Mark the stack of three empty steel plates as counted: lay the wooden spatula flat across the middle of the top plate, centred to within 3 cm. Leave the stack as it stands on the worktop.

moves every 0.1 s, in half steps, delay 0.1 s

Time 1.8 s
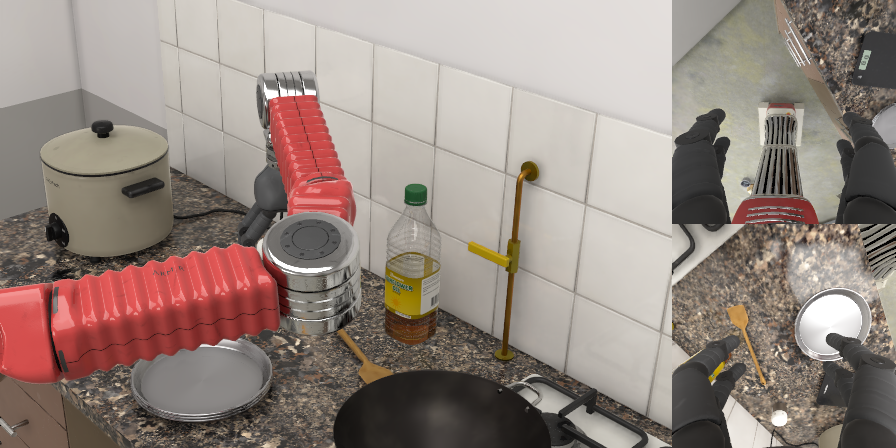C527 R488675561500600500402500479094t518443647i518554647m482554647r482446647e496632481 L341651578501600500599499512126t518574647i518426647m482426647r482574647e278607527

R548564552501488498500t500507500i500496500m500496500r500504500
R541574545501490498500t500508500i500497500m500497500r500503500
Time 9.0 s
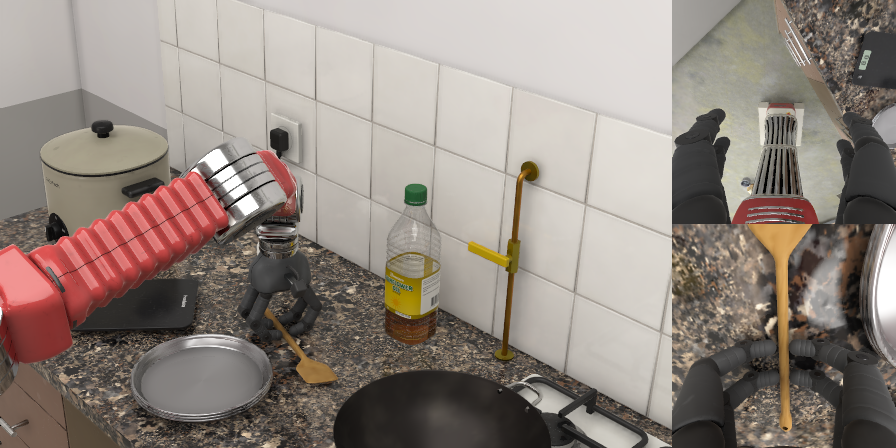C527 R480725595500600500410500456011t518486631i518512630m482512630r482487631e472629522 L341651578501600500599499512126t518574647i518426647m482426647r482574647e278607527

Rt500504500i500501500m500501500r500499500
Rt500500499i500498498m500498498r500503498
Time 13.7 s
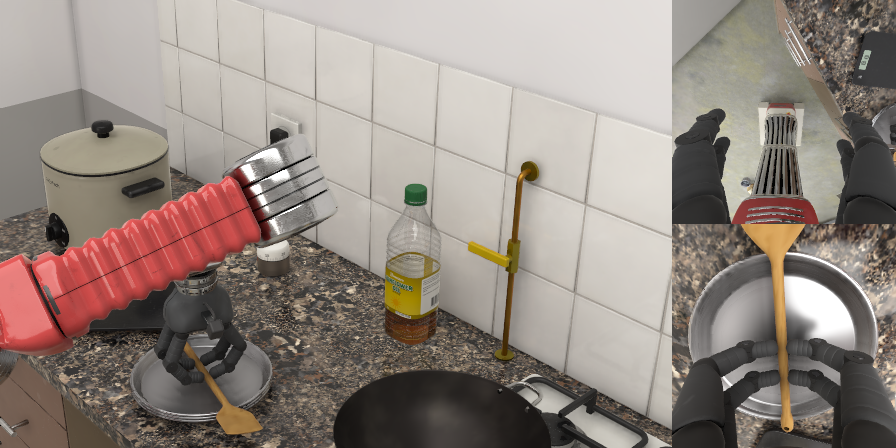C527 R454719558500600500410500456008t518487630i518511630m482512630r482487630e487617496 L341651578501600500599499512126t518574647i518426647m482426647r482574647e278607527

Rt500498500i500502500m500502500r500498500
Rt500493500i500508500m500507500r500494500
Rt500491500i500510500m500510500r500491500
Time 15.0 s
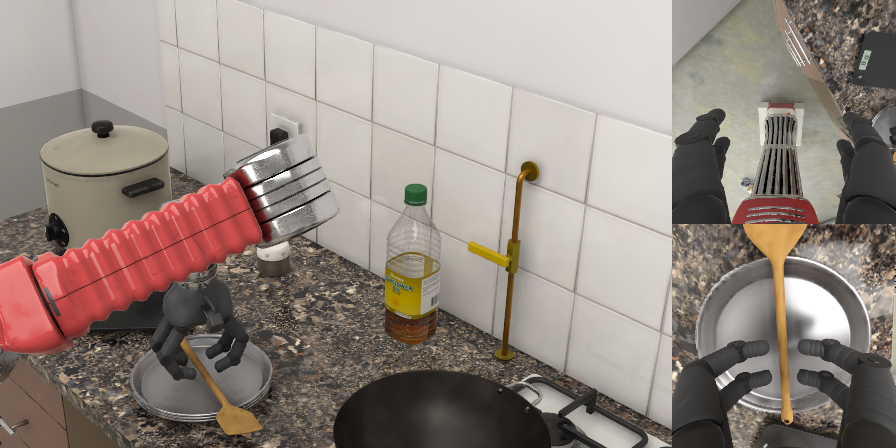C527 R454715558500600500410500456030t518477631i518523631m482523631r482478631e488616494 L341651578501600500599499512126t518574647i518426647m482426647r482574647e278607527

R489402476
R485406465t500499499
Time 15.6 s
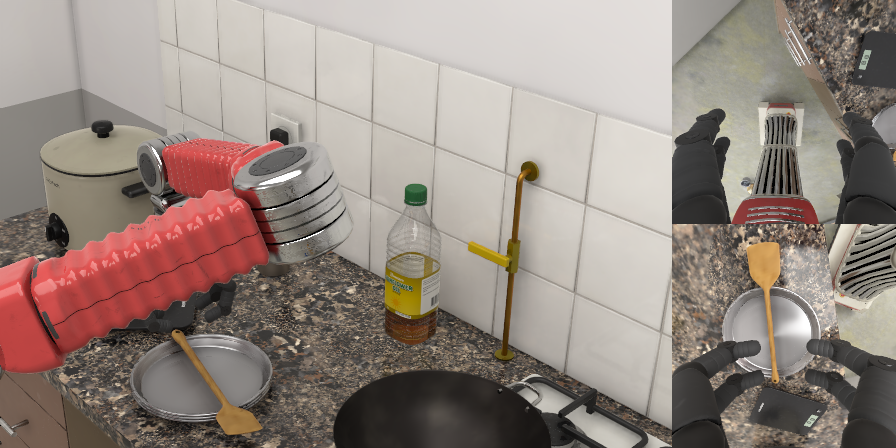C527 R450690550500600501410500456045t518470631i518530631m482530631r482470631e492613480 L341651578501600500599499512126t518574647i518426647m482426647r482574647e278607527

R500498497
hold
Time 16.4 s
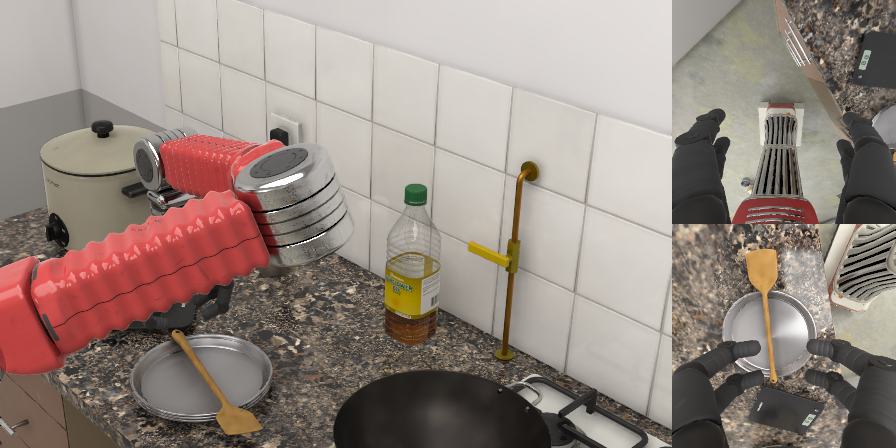C527 R450689549500600500410500456045t518470631i518530631m482530631r482470631e492613480 L341651578501600500599499512126t518574647i518426647m482426647r482574647e278607527

hold
hold
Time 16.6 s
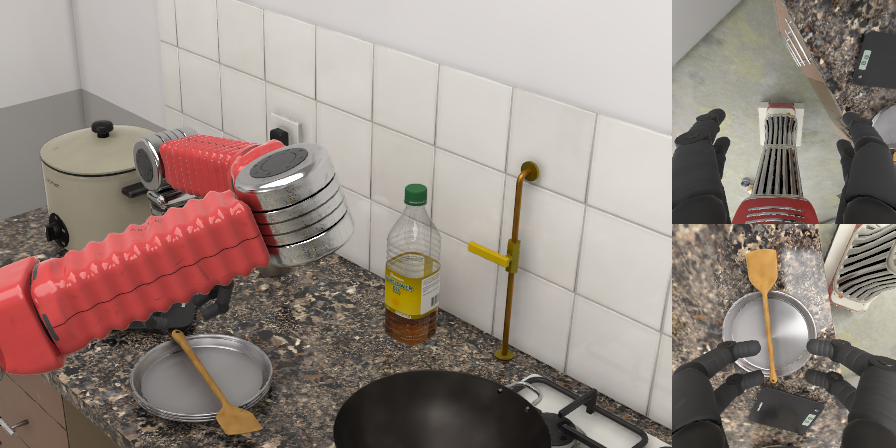C527 R450689549500600500410500456045t518470631i518530631m482530631r482470631e492613480 L341651578501600500599499512126t518574647i518426647m482426647r482574647e278607527

done
